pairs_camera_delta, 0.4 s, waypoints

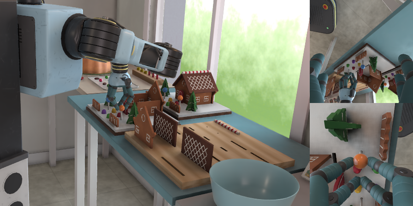R -137 9 1527, -4 96 29, -88 10 -46, 16, tips 19 -17 130, 19 15 131, -19 4 131, -19 -7 131. L -412 -200 1647, 36 92 13, 33 -26 91, 112, tips 19 66 131, 19 -66 131, -19 -66 131, -19 66 131. Base. Camera 1352, 6 -96 -29

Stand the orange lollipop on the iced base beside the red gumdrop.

R: position x=+0 y=+4 z=+2 grip=-2 thumb thumb_x=+0 thumb_y=-1 thumb_z=+0 index index_x=+0 index_y=+1 index_z=+0 middle middle_x=+0 middle_y=+1 middle_z=+0 ring ring_x=+0 ring_y=-2 ring_z=+0 | L: position x=+0 y=+0 z=+0 | base forward=+0 left=+0 turn_left=+0.0
